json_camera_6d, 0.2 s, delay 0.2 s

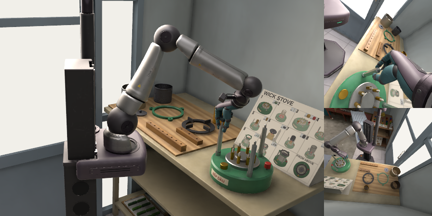R 240 78 1415, -6 93 37, -48 -35 80, 8, tips 15 29 124, 15 60 126, 6 43 74, -10 40 66, -21 39 60. Base. Camera 776, 6 -93 -37
{"arm": {"position": [0.240, 0.078, 1.415], "rotation": [-0.877, 0.129, -0.464, -0.477, -0.355, 0.804], "gripper": 0.008, "thumb": [0.015, 0.029, 0.124], "index": [0.015, 0.060, 0.126], "middle": [0.006, 0.043, 0.074], "ring": [-0.010, 0.040, 0.066], "little": [-0.021, 0.039, 0.060]}, "base": [0.000, 0.000, 0.000]}

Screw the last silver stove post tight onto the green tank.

{"arm": {"position": [0.241, 0.079, 1.414], "rotation": [-0.940, -0.178, 0.291, 0.335, -0.326, 0.884], "gripper": 0.000, "thumb": [0.018, 0.052, 0.117], "index": [0.020, 0.040, 0.117], "middle": [0.006, 0.044, 0.070], "ring": [-0.010, 0.040, 0.062], "little": [-0.020, 0.039, 0.057]}, "base": [0.000, 0.000, 0.000]}
